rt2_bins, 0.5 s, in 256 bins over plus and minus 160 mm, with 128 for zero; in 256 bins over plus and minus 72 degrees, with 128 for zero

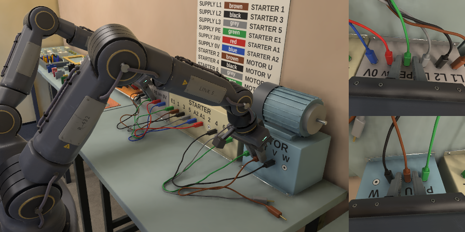R 632 -325 79, 50 0 -87, 0 100 0, 21. L 633 273 80, 50 -1 -87, 1 100 0, 21. Base. Camera 5 -831 526, 52 76 -39, 83 -56 0

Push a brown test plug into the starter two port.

0 105 118 150 128 128 119 206 110 128 158 128 128 128 206 128 128 128
